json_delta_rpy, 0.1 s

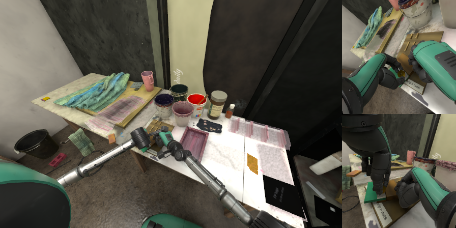R 480 250 35, 11 72 -69, 78 37 51, 0, tips 21 44 80, 18 44 123, 6 44 75, -10 40 66, -22 38 60. L 431 272 49, 1 0 -100, -75 -67 0, 18, tips 16 -31 123, 24 -64 125, 6 -63 125, -10 -40 64, -21 -39 58. Base. Camera 138 25 595, 69 23 -69, 29 -96 -4

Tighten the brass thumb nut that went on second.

{"left": {"position": {"x": -1.0, "y": -0.6, "z": 0.0}, "rotation": {"roll": 0.4, "pitch": -0.1, "yaw": -11.4}, "grip": 0.02, "thumb": {"thumb_x": 0.3, "thumb_y": -1.7, "thumb_z": -0.3}, "index": {"index_x": 0.0, "index_y": 1.2, "index_z": -0.2}, "ring": {"ring_x": 0.0, "ring_y": 0.1, "ring_z": -1.7}, "little": {"little_x": 0.8, "little_y": -0.6, "little_z": -1.7}}}
